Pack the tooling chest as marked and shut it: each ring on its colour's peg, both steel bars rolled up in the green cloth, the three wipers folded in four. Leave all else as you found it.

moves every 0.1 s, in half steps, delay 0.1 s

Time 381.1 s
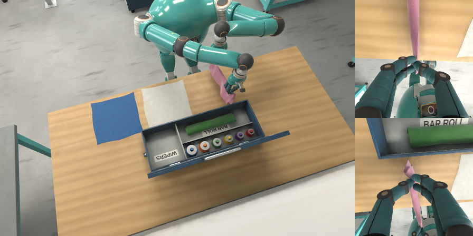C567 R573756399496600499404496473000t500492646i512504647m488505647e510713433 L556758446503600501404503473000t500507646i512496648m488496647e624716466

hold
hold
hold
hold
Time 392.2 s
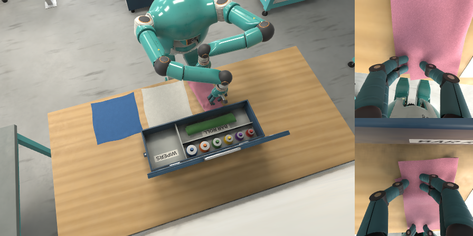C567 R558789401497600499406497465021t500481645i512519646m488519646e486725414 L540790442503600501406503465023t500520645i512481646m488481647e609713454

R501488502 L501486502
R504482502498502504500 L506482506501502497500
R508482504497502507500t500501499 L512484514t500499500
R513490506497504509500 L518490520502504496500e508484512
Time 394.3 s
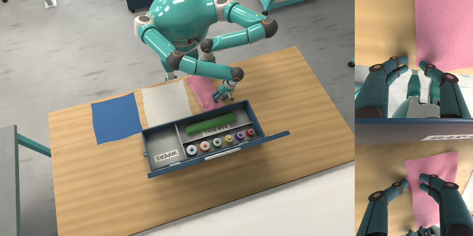C567 R563789403480598495406480473022t500480645i512519646m488519646e502726422 L548790452511599503404512473021t500519645i512481646m488481647e612711458

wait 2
R501502494t500499501
R502502492 Lt500502500
R504502488498502501500
R506502484
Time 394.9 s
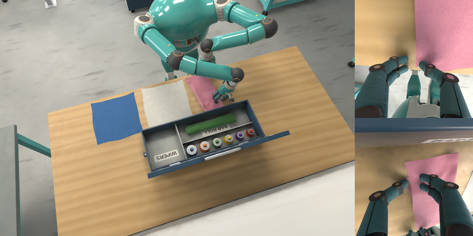C567 R563789402480598495406480474021t500481645i512519646m488519646e503726423 L548790452511599503404512473022t500519645i512481646m488481647e612711458

R508502483 Lt500502501
R506502484t500498501
R506502484
R508502483 Lt500502501
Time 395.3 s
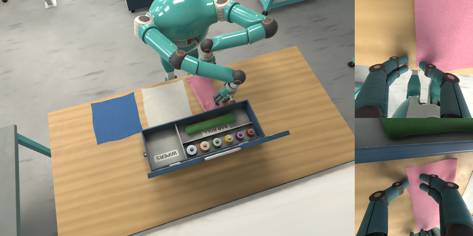C567 R565788399480598495406479474021t500481645i512519646m488519646e505727424 L548790452511599503404512473022t500520645i512481646m488481647e612711458

R508502483
R508502483t500497500 Lt500503501
R505502485
R503502491
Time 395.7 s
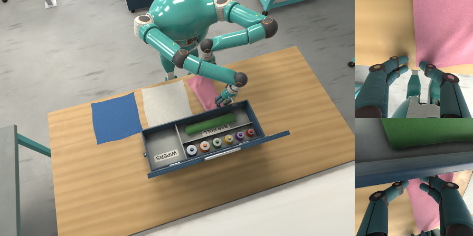C567 R566789395480598495406479474022t500480645i512519646m488519646e509729428 L548790452511599503404512473022t500520645i512481646m488481647e612711458

R503502493t500498501 Lt500503502
hold
hold
R500502500
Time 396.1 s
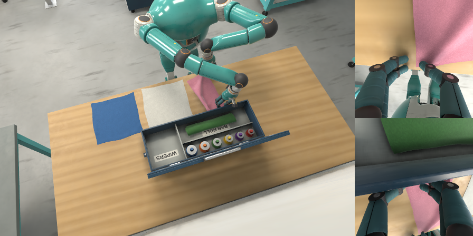C567 R567788394480598494406479474022t500480646i512519646m488519646e510730429 L548790452511599503404512473022t500520646i512481646m488481647e613711458

hold
R500500500t500494500i500504500m500504500 Lt500507501i500497500m500497500
R500492500t500488500i500509500m500509500 L500494500t500514500i500491500m500491500
R500480500t500487500m500508500 L500482500t500516500
R497466499t500493500 L501468497t500510500
R494456502t500499500 L498456494t500500499
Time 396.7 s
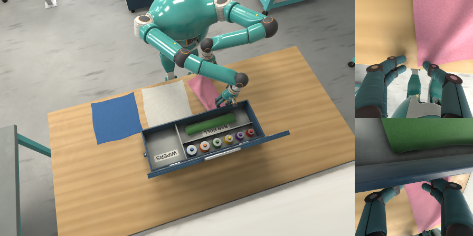C567 R567786394480598494406479474041t500469646i512527646m488526647e510727429 L548788452512599504404512473042t500532646i512474647m488474647e613709459

R487454502501502494500t500503500 L496454486499494503500t500496500
R478458503504506488500 L494458480499488506500e503476515
R473458503505506485500 L492460474497486507500
R472460504504506488500 L490460473497488507500t500499500
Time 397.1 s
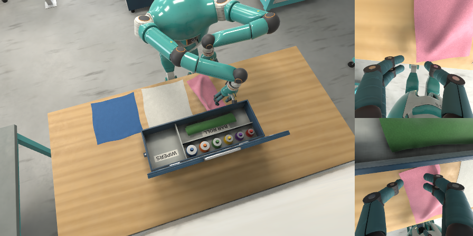C567 R564777394484599496404483476041t500470646i512528646m488528647e504722425 L548779449509600503405510469041t500530646i512472647m488472647e613706461

R472460504504508488500 L491462475497488507500
R473462503504508488500 L492464474498488504500
R478468503503504491500 L493470478498490504500
R485478503503504493500 L495478484499492503500
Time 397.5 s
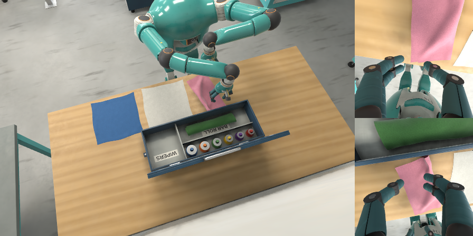C567 R558768395494600499402494481040t500471646i512528646m488528647e489715418 L545770443505600502409505459041t500529646i512472647m488472647e613702463

R492488503 L499488491499496503500
hold
L500500500
hold
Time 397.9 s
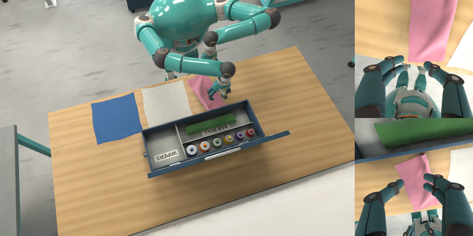C567 R556765396497600500402497482040t500471646i512528646m488528647e487714417 L545768441503600502410503457041t500529646i512472647m488472647e614702463

L500500500500498500500
R496502501500504500500 L502500499500492500500
R489502502500512500500 L506500498500486500500
R482502502502520499500 L509500496501476502500
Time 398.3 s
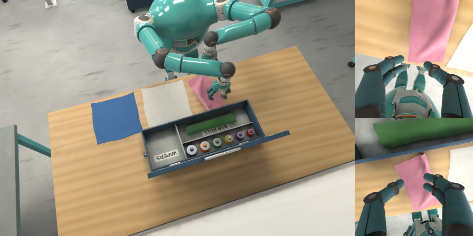C567 R555766396496600500401496484040t500471646i512528646m488528647e486714417 L545768441503600502412503454041t500529646i512472647m488472647e614702463

R479502504502524499500e474492493 L511500495501470502500
R476502504502526499500e472486494 L513500494501468502500
R477500505503526501500e475492495 L511500495501466502500
R476500507503528501500 L511500495501466502500
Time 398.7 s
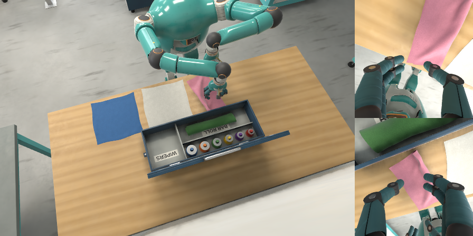C567 R550766397497600502400497505040t500471646i512528646m488528647e480712415 L548768440501600503426503433041t500529646i512472647m488472647e616701465

R476502507503528501500 L513502494501466502500
R476502504502526499500 L513500494501466502500
R476502504502526499500 L513500494501468502500e508494512
R477502505503526501500 L510500493501468502500
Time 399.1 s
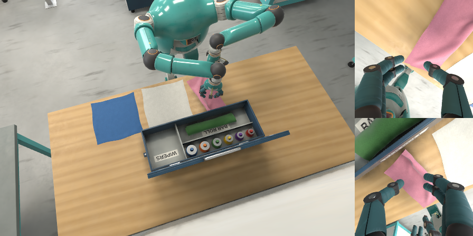C567 R546766398498600503403497522040t500471646i512528646m488528647e475712414 L550768439499600504443503418041t500529646i512472647m488472647e618702467

R478504507503526501500 L509502492501466502500
R481504508502526499500 L508502490501466502500
R483504511502526499500 L508504490501468502500
R486506512503526501500 L505506489501468502500
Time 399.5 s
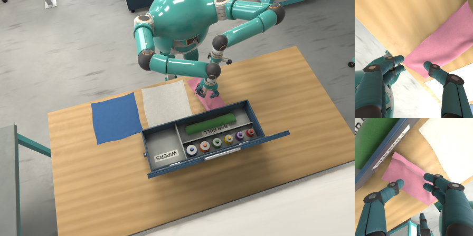C567 R541767399499600505409497541040t500471646i512528646m488528647e469712413 L552768437497600504465503406041t500529646i512472647m488472647e619701468

R487508513503526501500 L504506488501466502500
R487508513500524500500 L502506484501466502500
R488508515500524500500 L501508483498466501500e496494501
R492508517502524499500 L498510482498468501500
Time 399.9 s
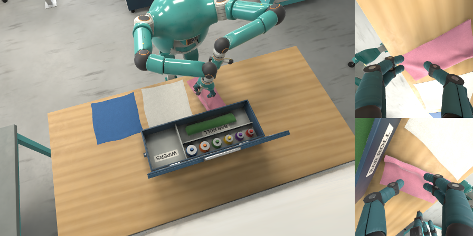C567 R538769403501600506420497559040t500471646i512528646m488528647e464711412 L553770433495600504493503400041t500529646i512472647m488472647e619701469

R494508520502524499500 L497508481498468501500
R495510522500522500500 L497510481500466500500
R497510521500524500500 L496512479501466502500
R496510519500524500500 L496512479499468503500
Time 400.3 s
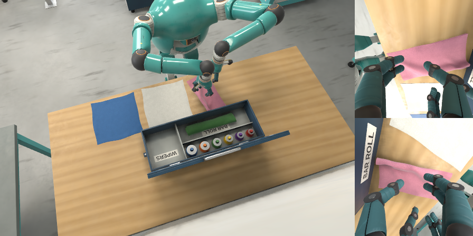C567 R537770407502600506430497571040t500471646i512528646m488528647e462711412 L552772430494600502515503401041t500529646i512472647m488472647e618701468

R497510521502522499500e491488504 L495510477498468501500
R497510521502522499500e492490503 L493510478500466500500
R496510519500522500500 L494510480500468500500
R497510517500520500500 L496510483498474501500
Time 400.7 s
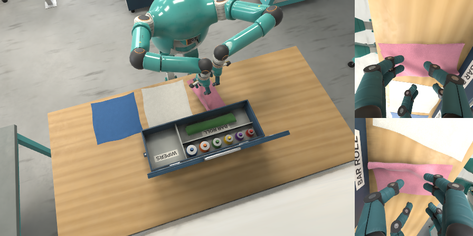C567 R536773412504600506445497583040t500471646i512528646m488528647e460709413 L551774424493600501541504409041t500529646i512472647m488472647e615701465

R499508513500514500500 L497506488498482501500
L498502494500490500500
R499500503502502499500
R500500500
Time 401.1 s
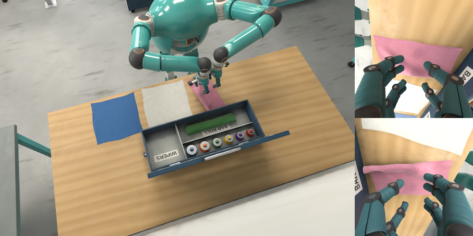C567 R536774413504600506450497587040t500471646i512528646m488528647e459709413 L550775423492600500549504413041t500529646i512472647m488472647e615701464

R500500500500500500500
R500502500 L500502500
R500508500 L500510500
R502518499 L500520500
